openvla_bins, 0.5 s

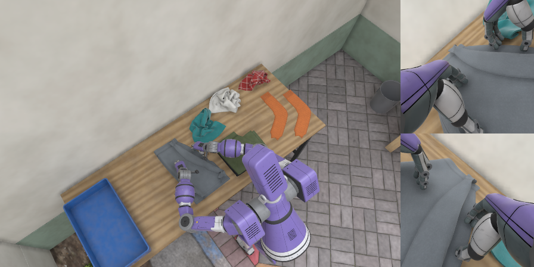R -15 135 2116, -3 48 88, -81 -53 26, 50, tips 15 14 124, 21 79 125, 4 80 125, -12 80 122. L -114 248 2057, 5 43 90, 42 81 -41, 90, tips 15 5 124, 21 -99 125, 4 -99 126, -13 -100 122. Base. Camera 1983, -5 -43 -90

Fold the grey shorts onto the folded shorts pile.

128 128 128 128 128 128 135 128 128 128 128 128 128 128 128 128 128 128 128 128 129 130 128 128 128 237 128 128 128 128 128 128 128 128 128 128 128 128 128 128 128
